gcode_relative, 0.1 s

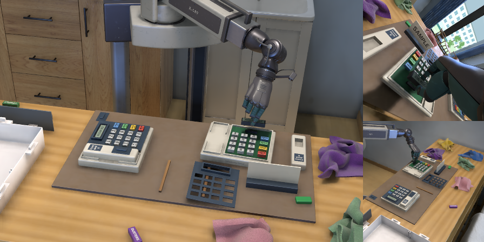R 565 245 90, -7 -24 -97, 95 -32 2, 1, tips 15 32 121, 16 64 122, 7 33 70, -8 29 64, -17 31 56. Base. Camera 1986 -190 1025, -83 12 -54, 12 99 3

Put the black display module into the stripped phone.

G91 G1 X-1.3 Y0.0 Z-3.6 A0.0 B0.0 C-0.1 S0.0
